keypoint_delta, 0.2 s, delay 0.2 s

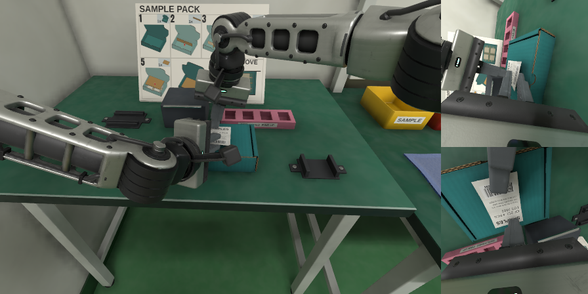R -13 297 447, -17 98 13, -98 -18 4, 0. L -14 290 363, 37 42 83, -8 90 -42, 12. Base. Head 0 40. Camera 359, 0 64 77, 100 0 0

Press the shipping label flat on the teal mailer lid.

R500503500500499500500499500 L493495485500500500500500500
